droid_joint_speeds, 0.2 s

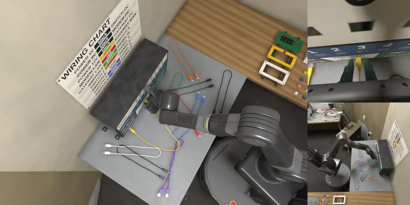R joints -27 49 75 -14 25 23, 708 235 829, 50 14 -86, 26 -96 0, 23. Torso joints 358. Base. Camera 436 434 1878, 23 -20 -95, -68 -73 -1

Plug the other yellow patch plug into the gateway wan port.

[-0.01, -0.05, 0.03, 0.00, 0.02, 0.01, 0.79, 0.000, 0.000, 0.000, 0.00]
